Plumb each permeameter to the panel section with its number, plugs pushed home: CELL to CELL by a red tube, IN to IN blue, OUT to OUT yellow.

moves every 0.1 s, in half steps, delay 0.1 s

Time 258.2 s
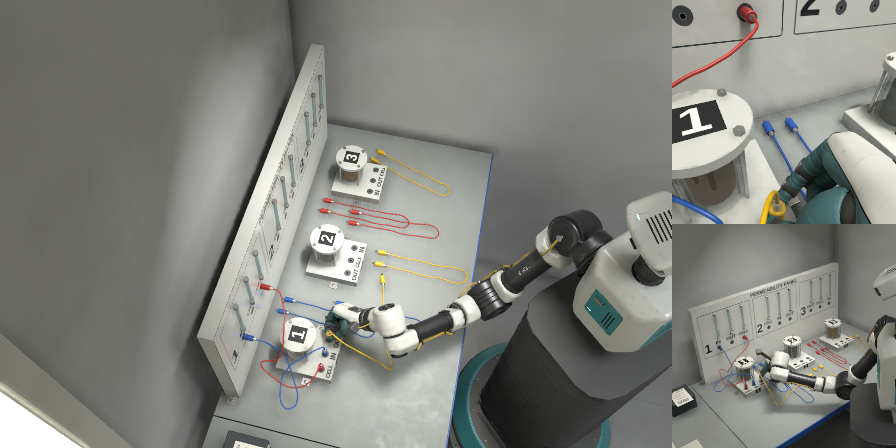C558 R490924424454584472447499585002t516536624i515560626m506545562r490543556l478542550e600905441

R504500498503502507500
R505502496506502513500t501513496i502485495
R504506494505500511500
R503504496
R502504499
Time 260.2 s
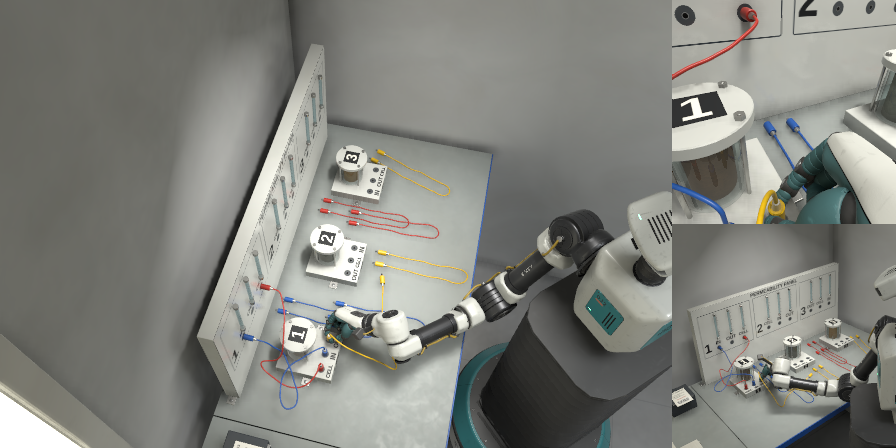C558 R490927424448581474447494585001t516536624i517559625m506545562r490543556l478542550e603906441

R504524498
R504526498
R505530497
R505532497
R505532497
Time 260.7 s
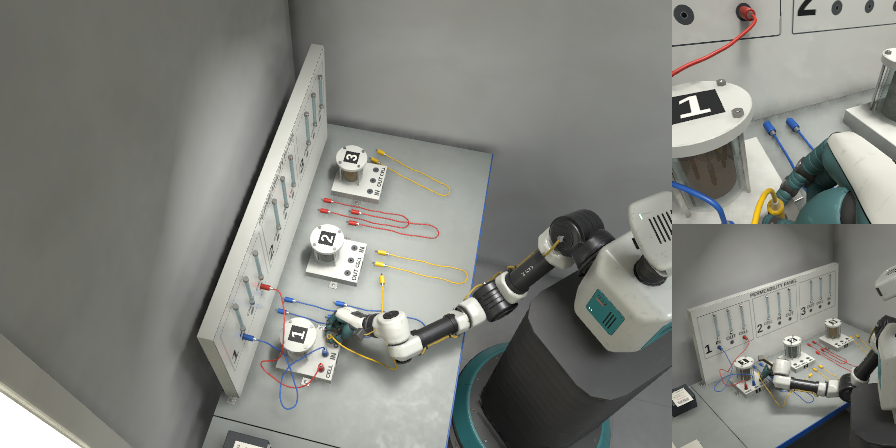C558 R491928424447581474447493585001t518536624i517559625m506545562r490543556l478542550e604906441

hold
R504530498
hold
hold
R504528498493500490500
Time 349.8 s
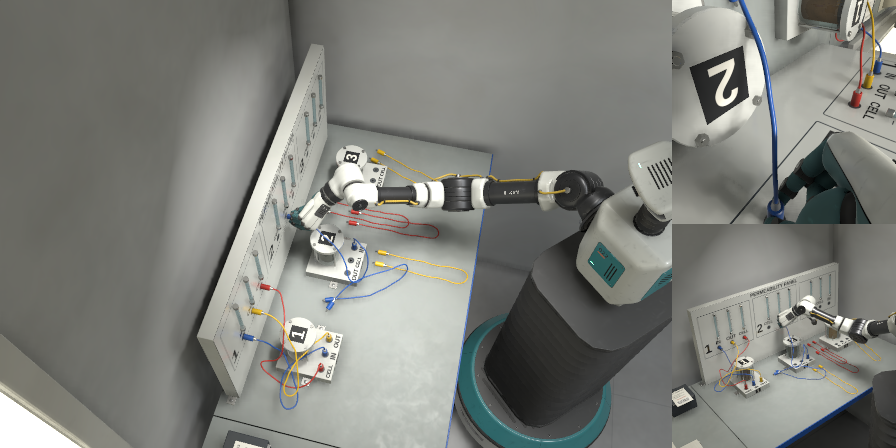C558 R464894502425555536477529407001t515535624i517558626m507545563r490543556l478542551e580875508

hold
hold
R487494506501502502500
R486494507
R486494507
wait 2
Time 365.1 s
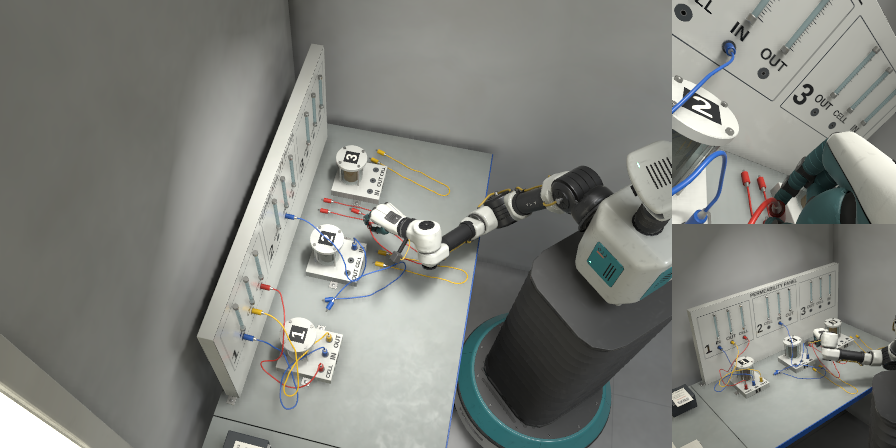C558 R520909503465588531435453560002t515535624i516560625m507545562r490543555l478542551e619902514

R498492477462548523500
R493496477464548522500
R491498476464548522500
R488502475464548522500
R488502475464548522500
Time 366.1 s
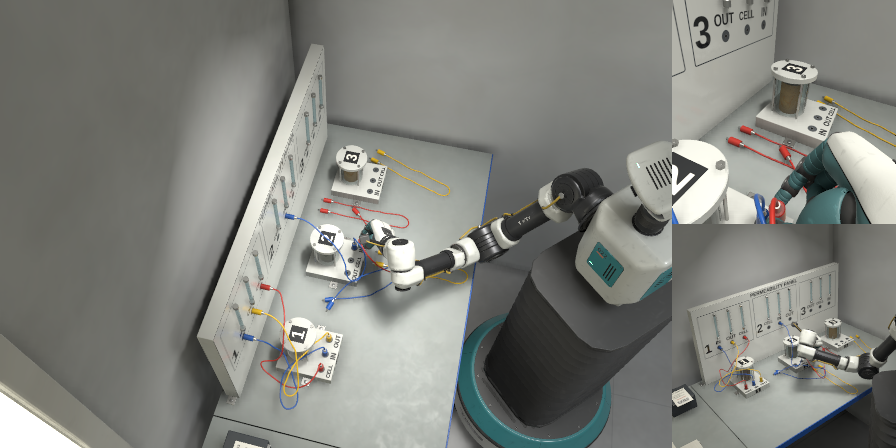C558 R512911491449585513517495598002t515535624i516560625m507545562r490543555l478542551e604903485

R471532481477544516500
R478540486484530512500
R487546491490518507500
R496540495495508504500
R500526500
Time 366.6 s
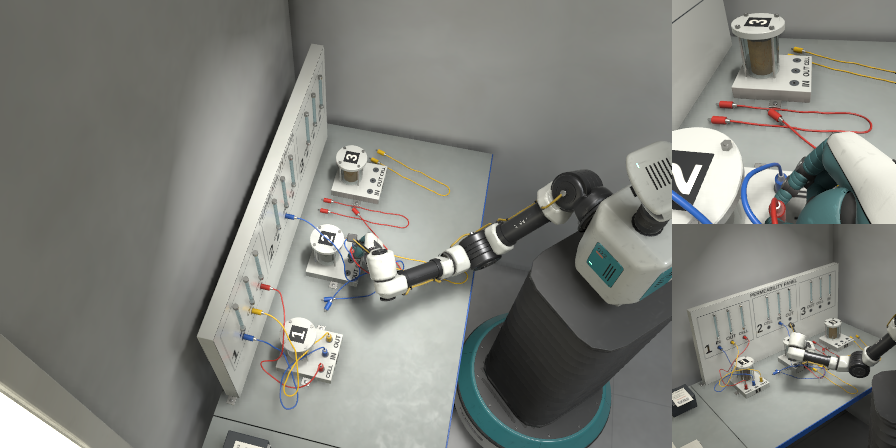C558 R506921487445582516543512590002t515535624i516560625m507545562r490543555l478542551e597898476

R503510501498500501500
hold
R502496499
hold
hold
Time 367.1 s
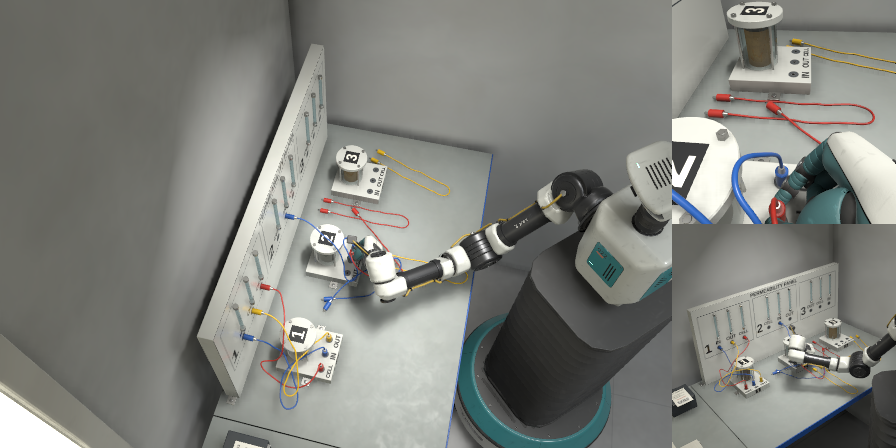C558 R506924488444582515543513589002t515535624i516560625m507545562r490543555l478542551e597899476

hold
hold
R503504501495502509500
R504512503490502516500t501513496i502487496
R504516503490502516500
R501508502
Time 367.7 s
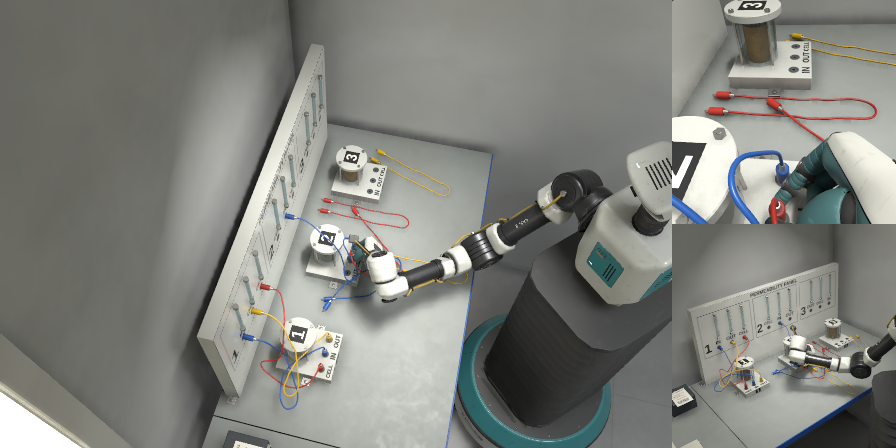C558 R506925488441580513543517588002t515535624i516560625m507545562r490543555l478542551e599900477

R502504499
R502502499i502485495
R502504499t502514495i503484494
R502506499t502517494i503481493
Rt502520492i504478491
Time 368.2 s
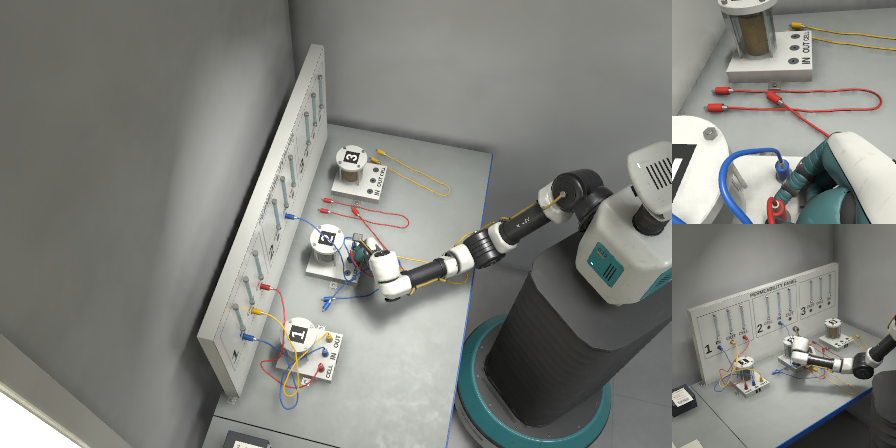C558 R506927488438577512543521588002t515536624i516560625m507545562r490543555l478542551e600901479

R501506497t502523491i504476490
R501506497t503526489i505473488
R501506497t503528487i505471486
R502508499
R504510498
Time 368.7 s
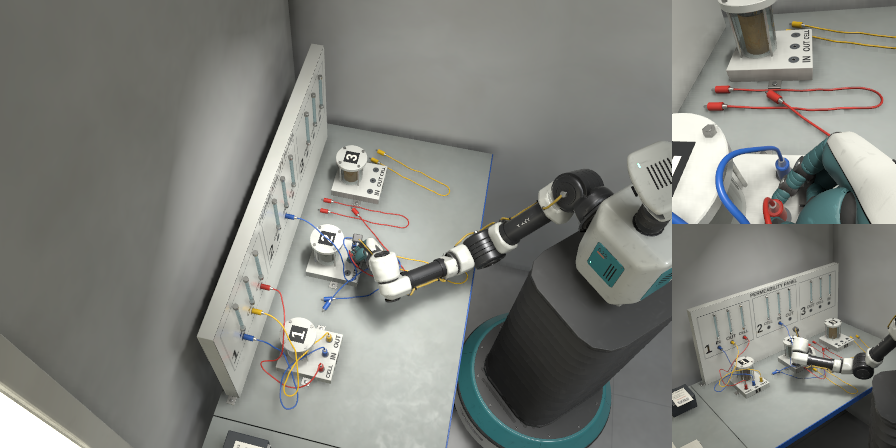C558 R506927488438577512543521588001t515536624i517559625m507545562r490543555l478542551e600901479

R503512496
R503514496
R503518496
R502522495
R502524495
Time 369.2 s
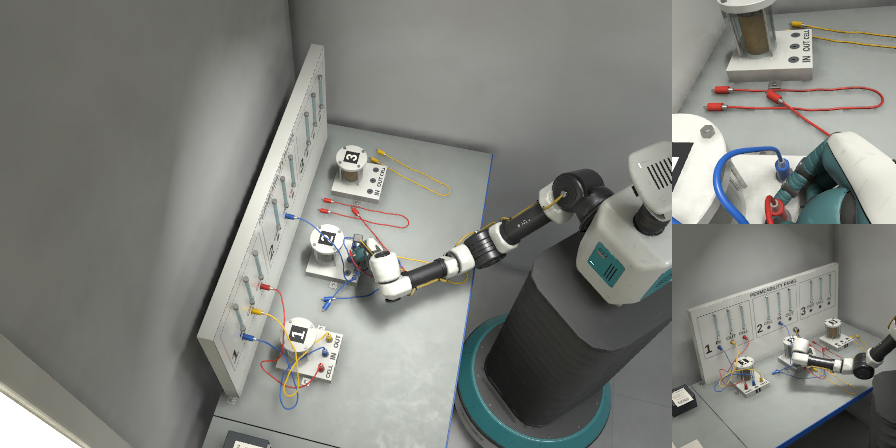C558 R506928488437577512543521588001t516536624i516559625m507545562r490543555l478542551e600901479

R502528495
R502532495498498496500
R501534493
R501534493
hold
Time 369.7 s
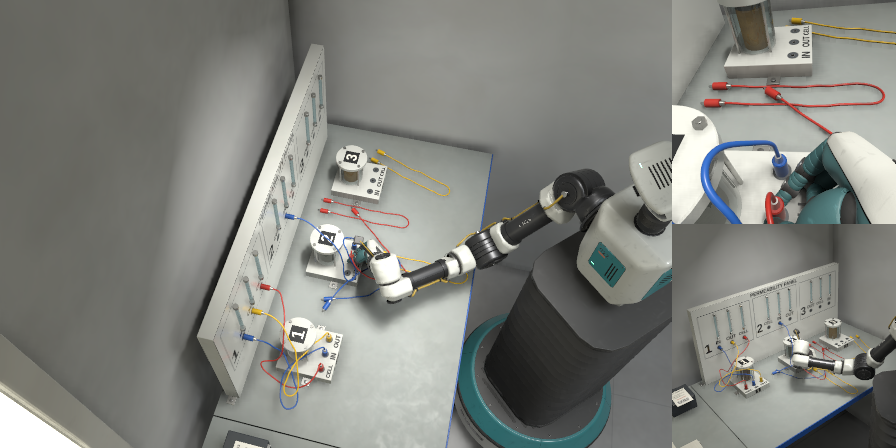C558 R506930488437577512543521588002t516535624i516558624m507545562r490543555l478542551e601901479

hold
hold
R501516493t503527489i504476489m500500501r500499501l500500501
R501512493t502513495i502489496m500498503r500498504l500500503
R501504493t500497499i499504500m500497507r500498508l501498506
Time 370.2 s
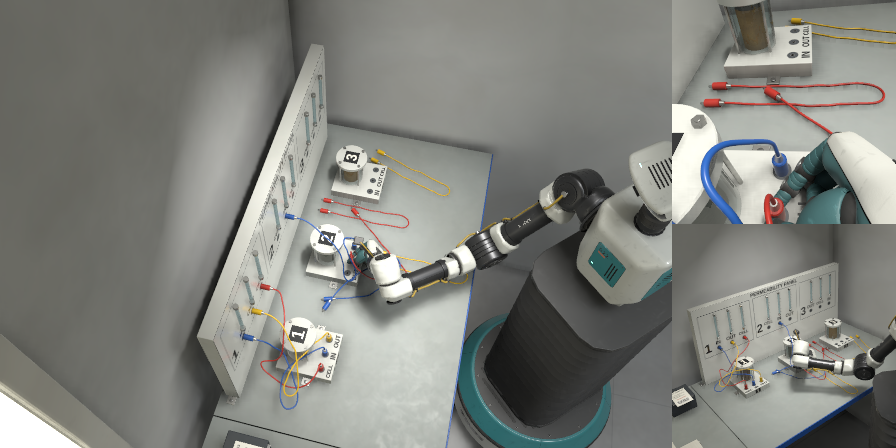C558 R506931488437577512543521588002t515535624i517558624m507545563r490543556l478542551e601901478

R502492495t499491501i498510501m499500508r500499506l501498507
R513472494t500491501i498511501m499502506r500499503
R522454494t500492501i497511501m500501505r500500502l500499503
R526446494t500497500i498504500r500500502
R522454496i499499500m500499503r500500502
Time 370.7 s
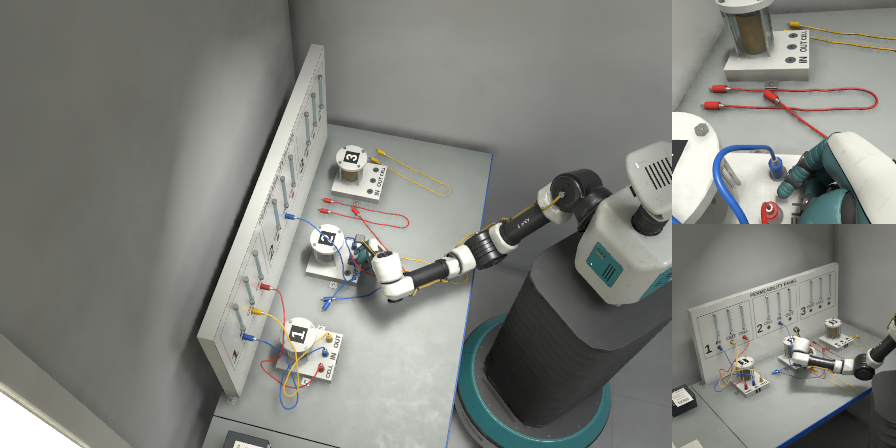C558 R508926487438578511542521588017t515525625i515570625m506544572r490541563l479539559e602902479

R514472498t500501500r500500502
hold
R502496499
Ri500499500r500499501
hold
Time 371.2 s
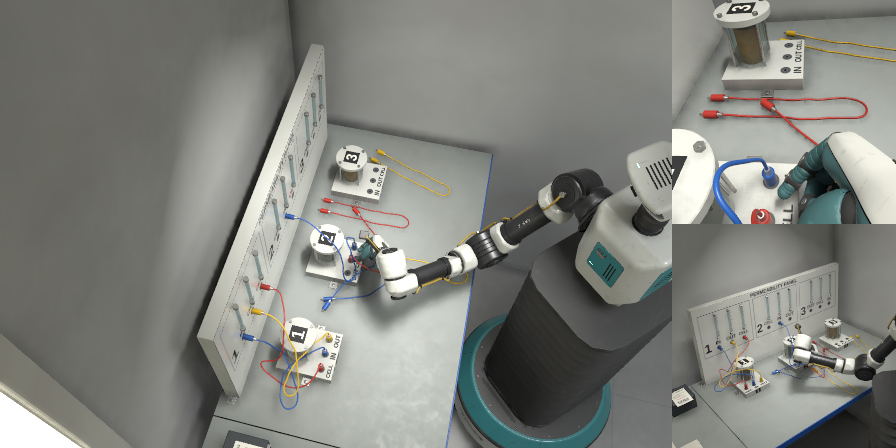C558 R510921487438578511542521588015t515526624i515568625m506543574r490541566l478539559e602902479

R505490502504498498500t500504499i501496499
R511480504508492494500t501512497i502489497m500500498r500500498l501500499
R518466509514482489500t501505499i501495499m500501500r500500499l501500500
R526454516524472482500t501510498i501490498m500500498r500501498l500500498
R530446521532462478500t500494502i499506502m500500501r500500501l500500501
R531444523536458474500t499493502
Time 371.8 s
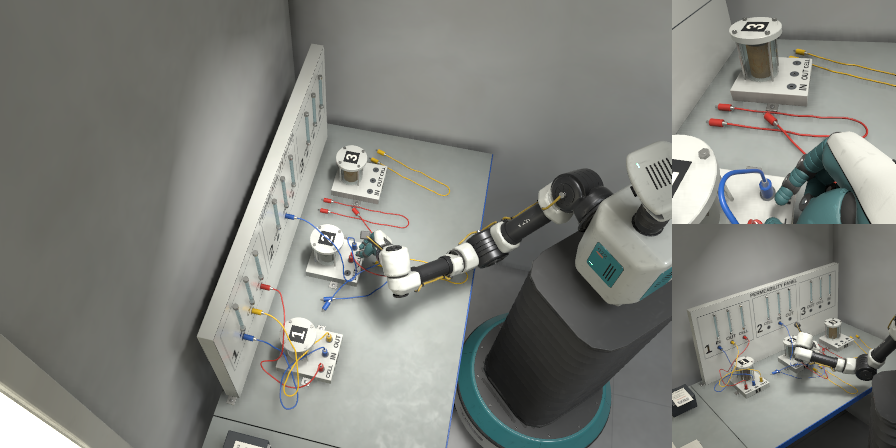C558 R513916488442581512534510593003t516534623i516560624m506544573r490540565l479539559e603903481

R529450524538456473500
R526454525540456472500
R524462526538456473500t500499500
R522464527538456473500
R520470528537456471500
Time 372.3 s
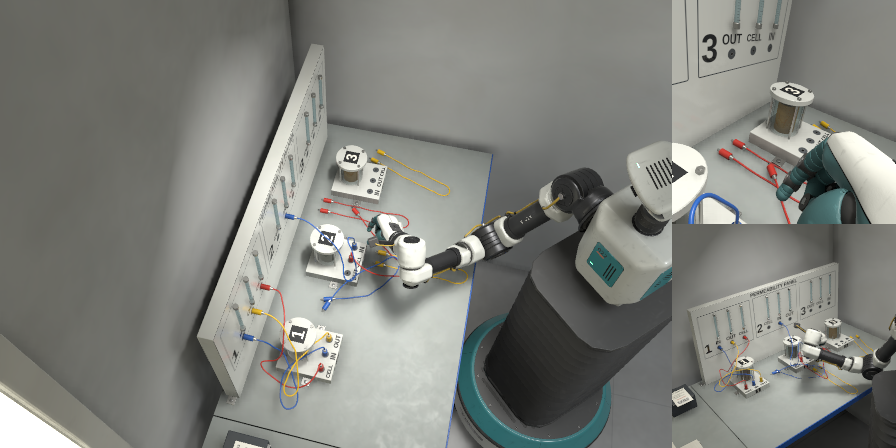C558 R520906495456587520498477597012t515527625i515566625m506543574r490540566l479539560e608905488

R516474528540456472500
R513480527540454472500
R511486528540454472500
R509492529537456471500
R506496531538456473500
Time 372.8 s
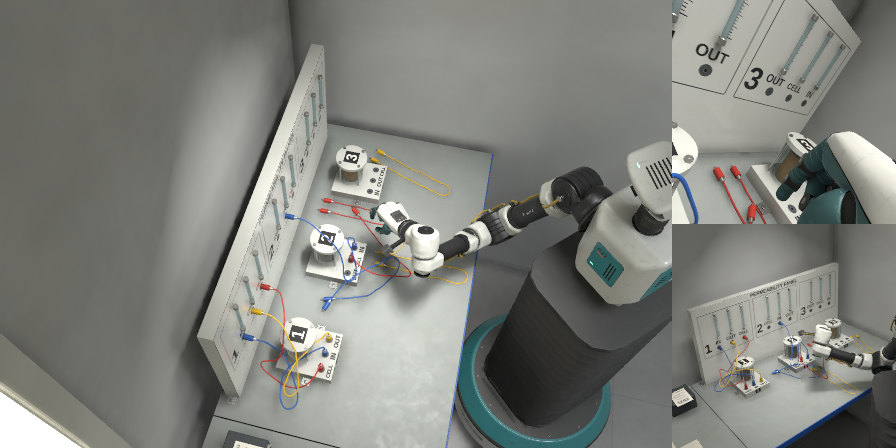C558 R524901502467588533456454577012t515528624i515566625m506543574r490540566l479539560e614905502

R503502530538456473500
R501506530538456473500
R499512529535456472500
R495516531537456471500
R493522532538456473500
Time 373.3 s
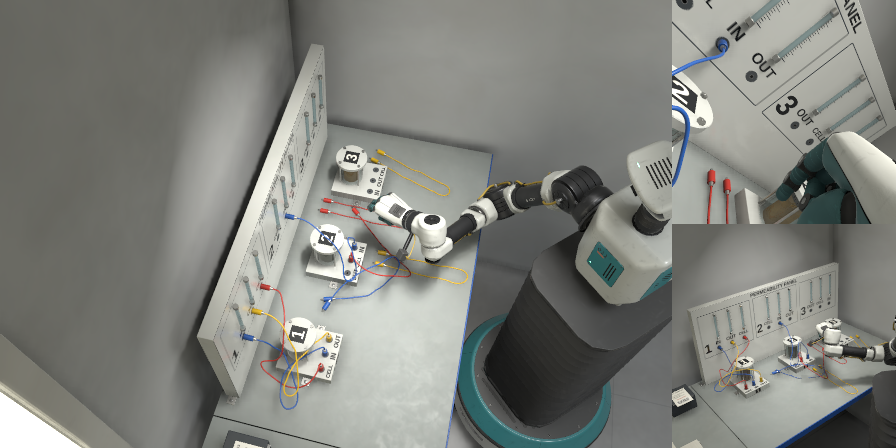C558 R524902510472582549423450539012t515528624i515566625m506543574r490540566l479539560e619898521

R491528533538456473500
R490534534538456473500
R486536536535456472500
R483542535535456472500
R482546535535456472500
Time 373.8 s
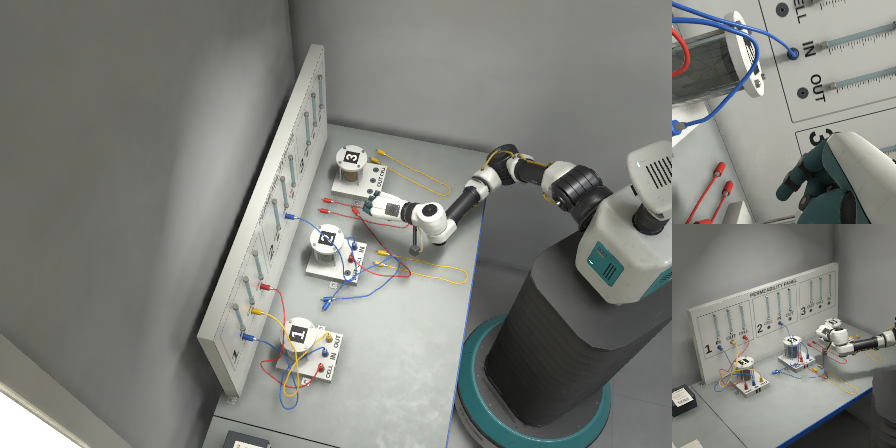C558 R521909519469571563406465493012t515528624i515566625m506543574r490540566l479539560e621881542

R480552536536456474500
R475554536536458474500
R477550531530464479500
R484540521521474483500
R490524511512484492500
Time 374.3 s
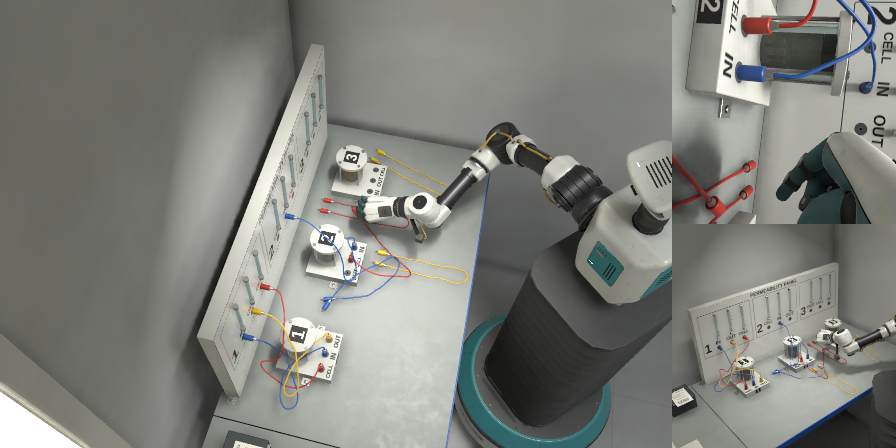C558 R516921529461559570411494455012t515528624i515566625m506543574r490540566l479539560e620870549

R495508503505494496500
hold
R501496497500500500500
hold
R502498499
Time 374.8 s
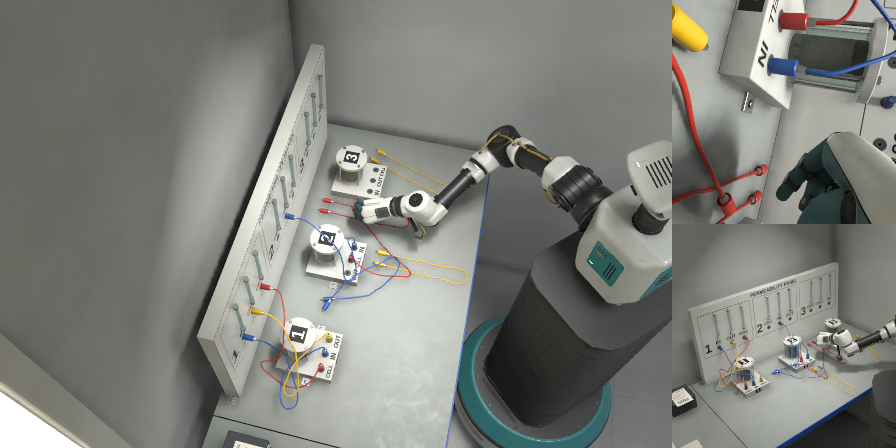C558 R514924530458557570414500449012t515528624i515566625m506543574r490540566l479539560e620872548

hold
R498504505
R495512509
R492528515
R488538517
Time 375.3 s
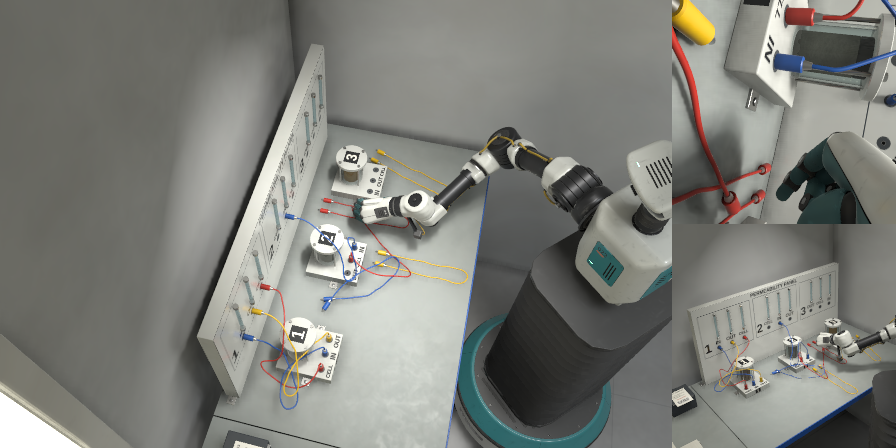C558 R514927532458557570414500449012t515528624i515566625m506543574r490540566l479539560e621873547

R490546516
R492542511
R497536504
R497526499
R501518497
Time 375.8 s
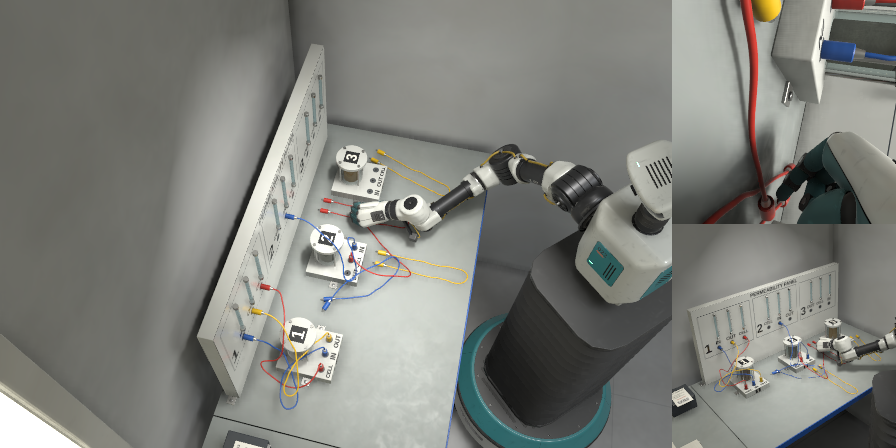C558 R511937535458557570414500449012t515528624i515566625m506543574r490540566l479539560e623884540

R501510497
hold
R502502499
hold
Ri500499500
hold
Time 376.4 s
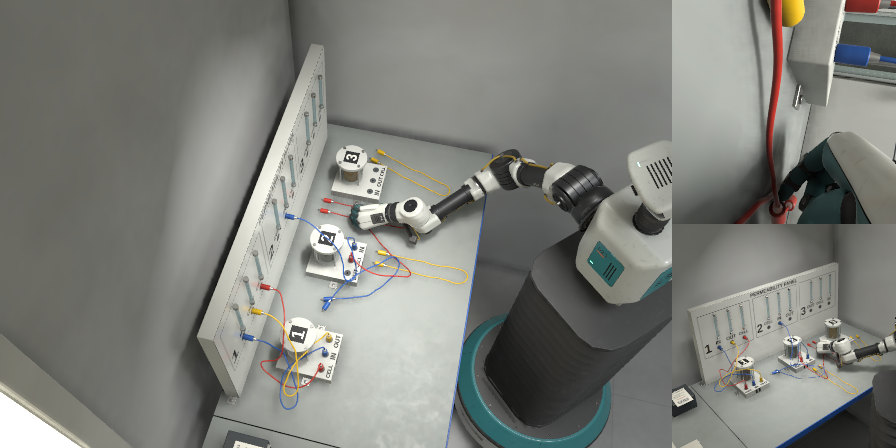C558 R511939534458557570414499449012t514527624i515567625m506543574r490540566l479539560e624887538

R500500500t501506500i501495500
Ri501494500
hold
R503498501t501505500i501493500
Rt501505500i501493500
Rt500505500i501492499
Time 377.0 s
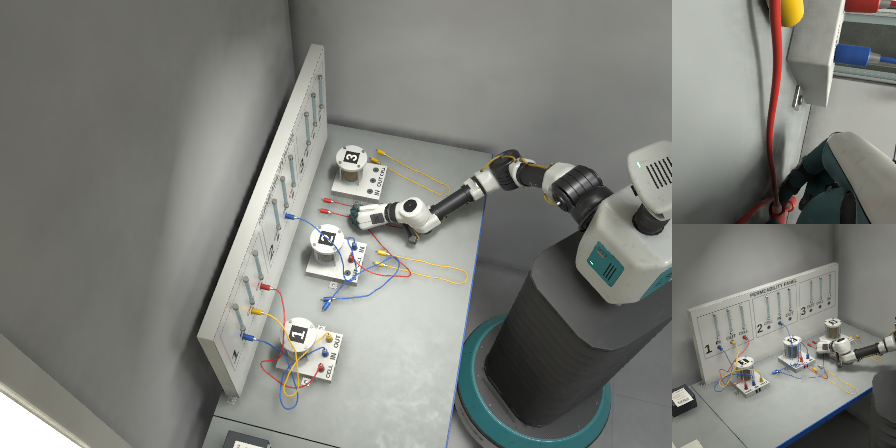C558 R511939534458557570414499449005t515533625i515563626m506543574r490540566l479539560e624887538

Rt501505499i502491498
Rt502517494i504480493m500500498r500501498l500500498
Rt503527489i506470487m500500497r500500497
Rt503529487i506467485m500500497l501500497
Rm500500497r500500497l501501497
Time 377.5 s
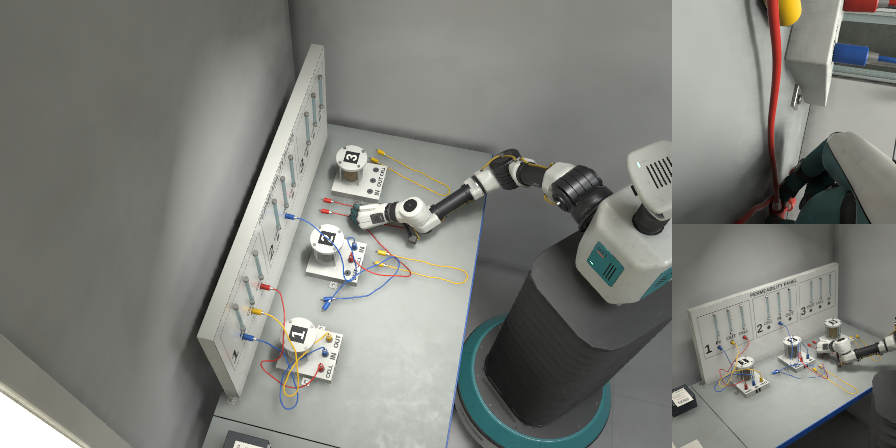C558 R511939534458557570414499449000t515537624i516561627m506543572r490540565l479539558e624886538

R502500499m500500497r500500497
Rm500500497r500500497l500500498
Rm500500497r500500497l500500498
hold
Rm500500497r500501497l500501498
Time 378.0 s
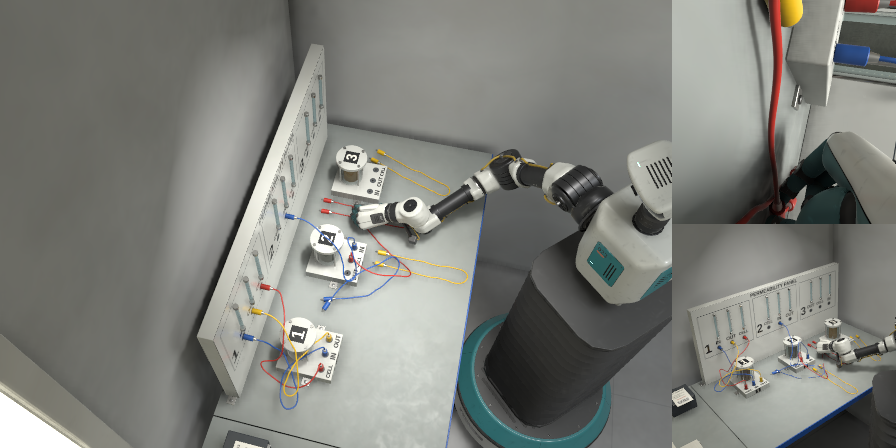C558 R511939534458557570414499449000t515537624i515560627m506544568r490540560l479540555e624887538

hold
R503498501
R503494501m500501497r500501498l500501498
R503488501
R502478499
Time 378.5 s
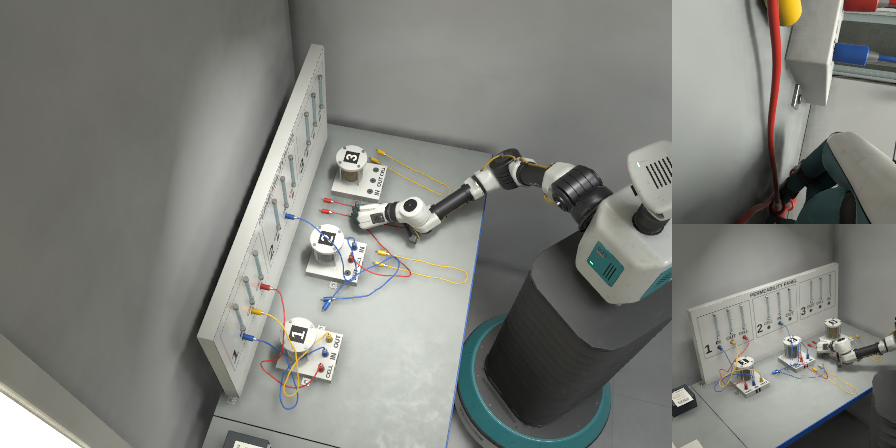C558 R511938534458557570414500449000t515537624i515560627m507544564r490541557l478541552e624886538

R502470499t503521492i505475490r499501499
R501470497499498498500t502514495i503482494l500501500
R501476497r499502499
hold
Rr500501500
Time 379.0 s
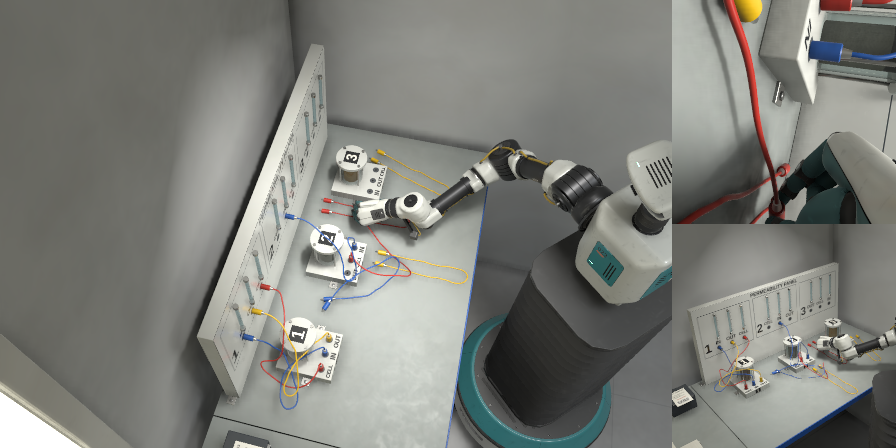C558 R511933534458558570415500448001t515536625i515560627m507545563r490543556l478542551e623881542

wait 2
R502486499
R499474498
R497452495502500499500
R491434486504500498500
R483412473507500497500
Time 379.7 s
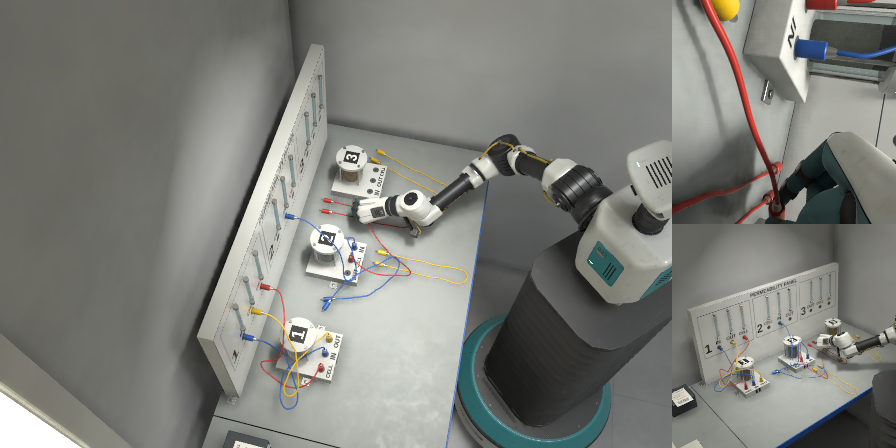C558 R511930534458558570415500448002t515536625i515560627m507545563r490543556l478542551e621877545

R472400460510500493500
R467398449511500490500
R462402445510496489500
R462412443507494488500t502517494i503481493
R460418444507492488500t502515495i503483494
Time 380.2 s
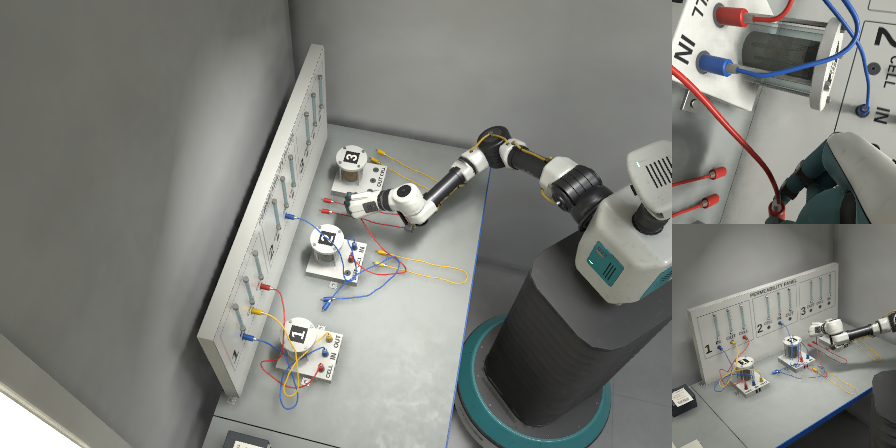C558 R505908525461556573415509448002t515536625i515560627m507545563r490543556l478542551e611871545

R458424440507488488500t502517494i503481493
R456428437509482487500t502519493i504479492
R451434430508474485500t502515495i503483494
R448444423506468484500
R442458417506458486500t502518494i502480493
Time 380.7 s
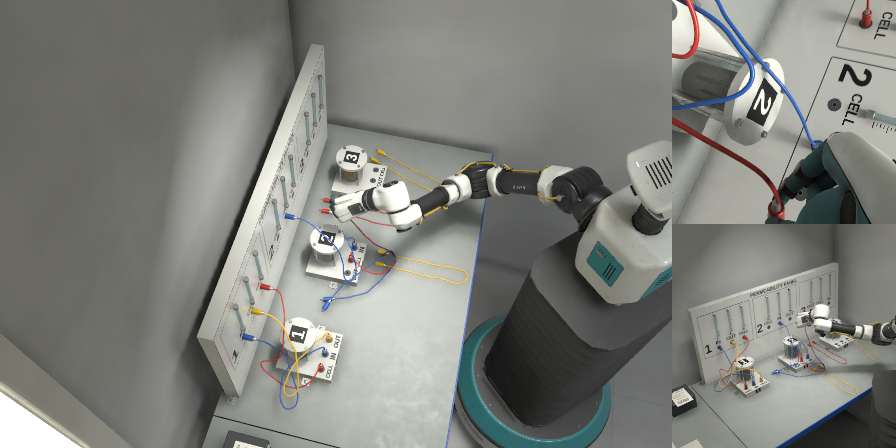C558 R494891511458556572424522439001t515536625i517560627m507545563r490543556l478542551e598884524

R441474415506448488500t502521492i503477491
R442494417505442496500t503524491i505475490
R442512421504438500500t503526489i505472488
R446530433503442505500t504529488i506470486
R448536447502448508500t504530487i506469485
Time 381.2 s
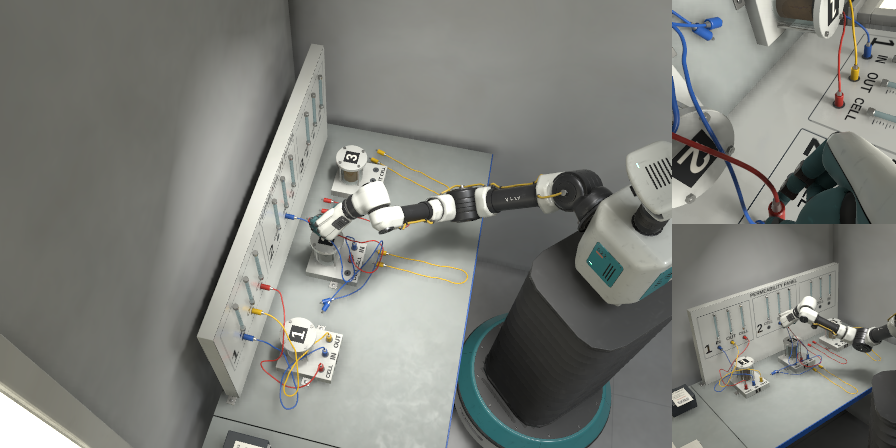C558 R479887490437558552457530415001t515536625i515559627m507545563r490543556l478542551e586884504

R451534468502462508500
R451522486501476506500
R462510499
R472500502501496502500t504527489i505472487
R488496503t503520493i503479492
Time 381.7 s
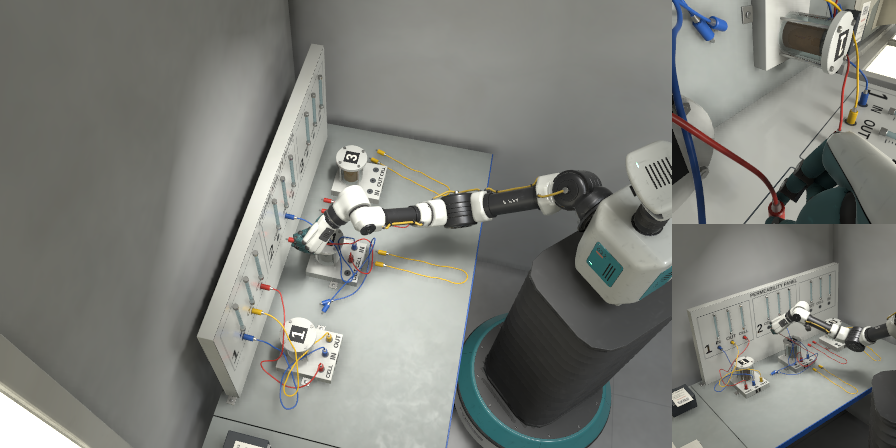C558 R465894482422554533481529406001t515536625i516559627m507545563r490543556l478542551e581881498

Rt502515495i502484494
Rt503515495
hold
hold
hold
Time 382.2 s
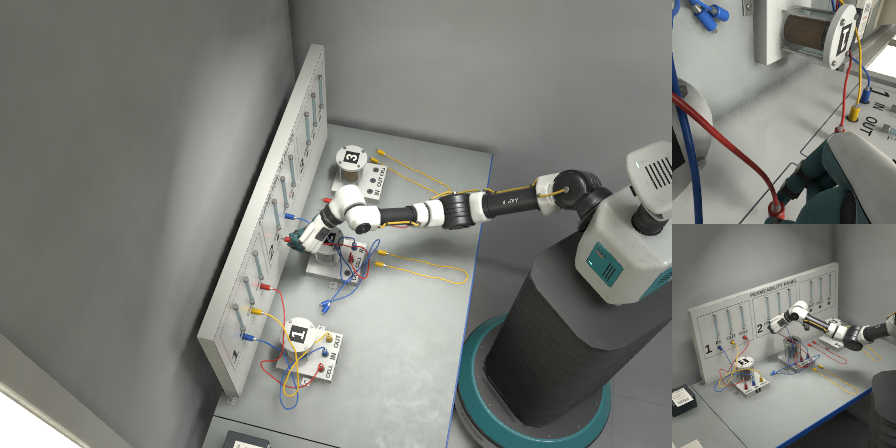C558 R464894483422553533481530406002t515535625i515559626m507545563r490543556l478542551e580879496

hold
R504496500
hold
hold
hold
R496494502498506496500t501517494i503483494
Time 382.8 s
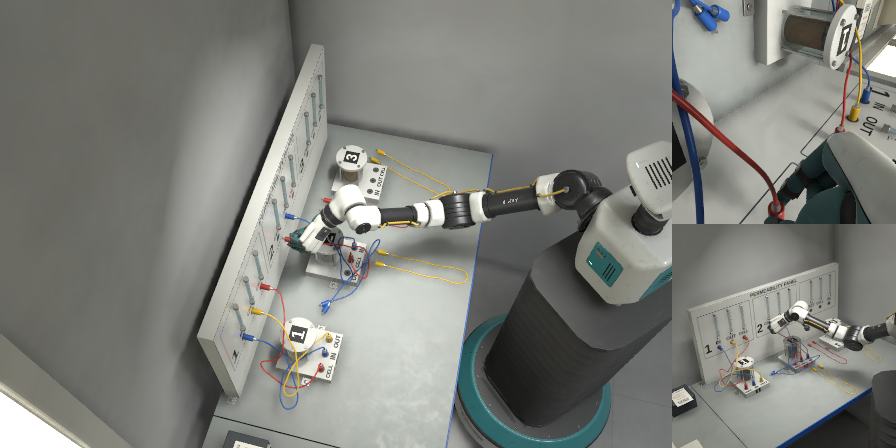C558 R464895483422553533481530406002t515535625i515559626m507545563r490543556l478542551e580879497

R492492502497512495500
R489492501
R491494500
R494494501
hold
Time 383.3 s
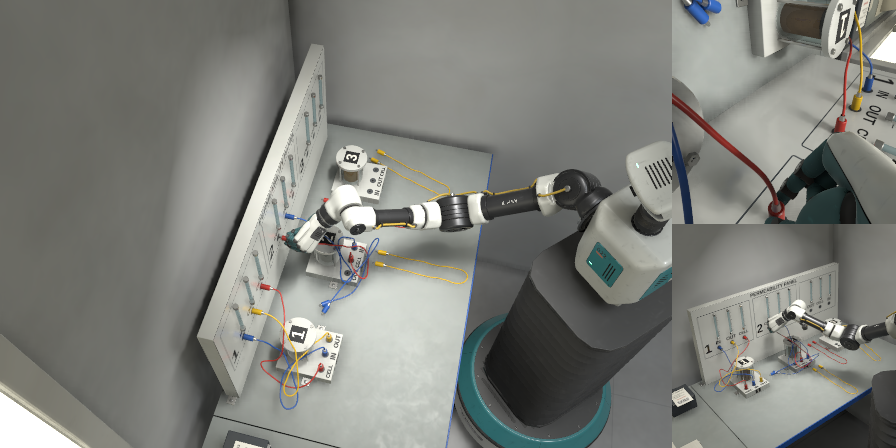C558 R461894484425556536477529407002t515535625i516559626m507545563r490543556l478542551e578877493

R500496500
R498494501
R498494501
R496494502t502520492i503479492
Rt503523491i504476490
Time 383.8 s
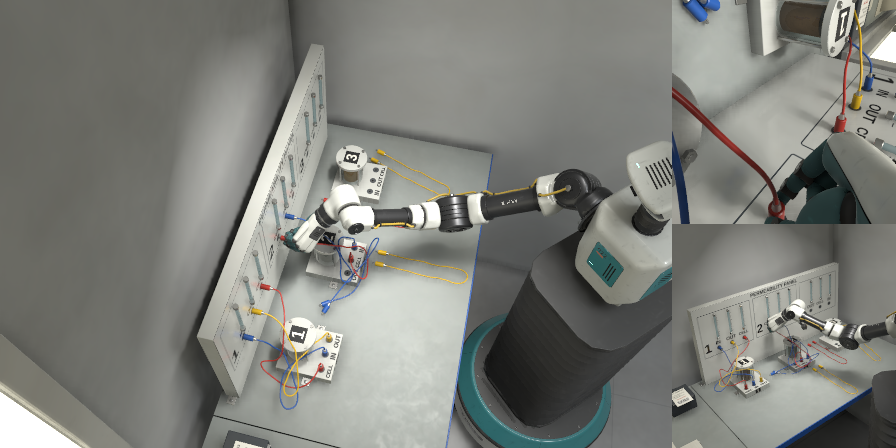C558 R461894484425556536477529407001t515536625i516559626m507545563r490543556l478542551e577876492

R495496504t503526489i505473488
R495496504t503529488i506471487
R495494504t503531486i505468485
R493494503t504533485i506467484
R492494506
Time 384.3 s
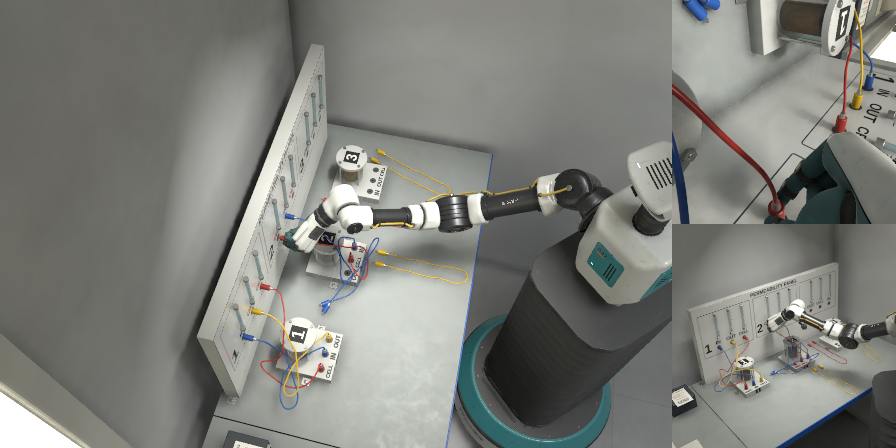C558 R460894484425556536478529407001t516536624i516559626m507545563r490543556l478542551e576875492

R490494507t503532485i506467483
R490494507
R490494507501502502500
R490494507
hold
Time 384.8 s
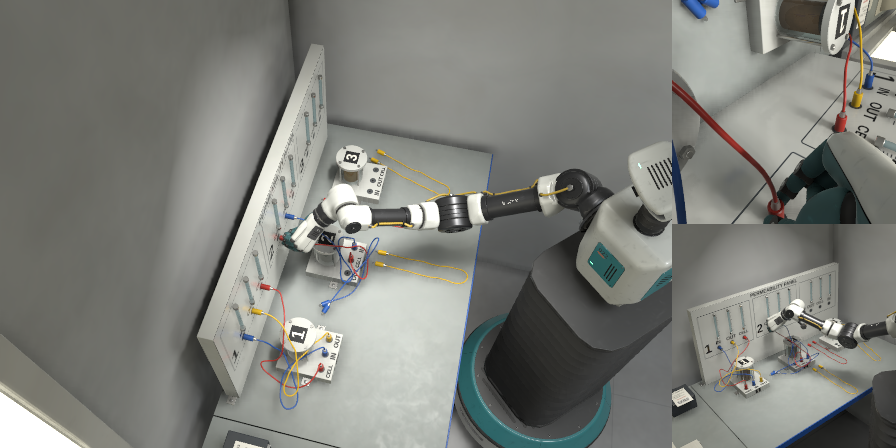C558 R459894484426556536477529407001t516536625i516559626m507545563r490543556l478542551e576874491

R490494507
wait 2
R489494510501500502500
R487494511501498502500
R486494511
R485494510
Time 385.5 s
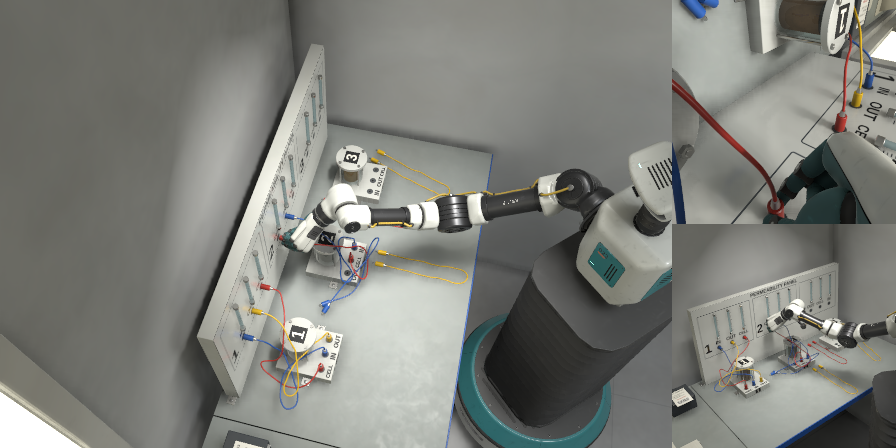C558 R459894484426557535478529407000t517536624i516559626m507545563r490543556l478542551e575874491

hold
hold
R487494511
hold
hold
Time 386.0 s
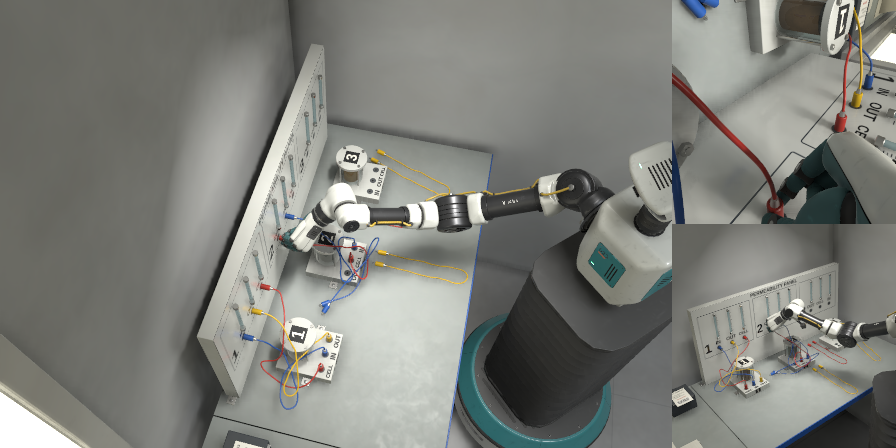C558 R459894484425557535479529407000t519537624i516560626m507545563r490543556l478542551e575873491

R493494508t500516494i503481493
R499496507t500499500i500499500
R504496505502500508500t500498500i500502500
R513498500502498513500t499496500i499503499
R524500495504494518500t499490500i499508499m500500502r500499502l500499501
R530498492504492522500t498488500i499509498m500497504r500498505l501498505
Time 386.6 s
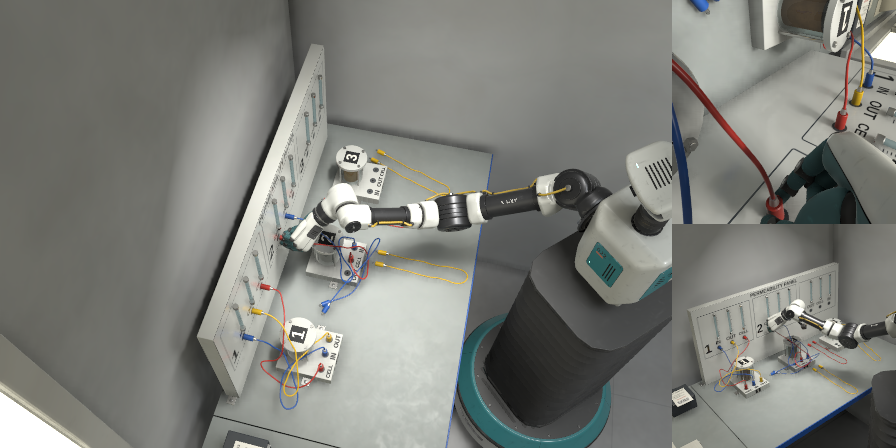C558 R459894485423554535478529407004t519534624i516563627m507545563r490543556l478542551e577876493

R530500492506490526500t497492500i499506499m500499507r500499504l500498503
R525500492506490526500t498497500i500501500m500500506r500498506l501498505
R517500494t498500500m500500506r500499505l500500503
R507498497502498508500m500500505
Rm500500502r500500502l500500502
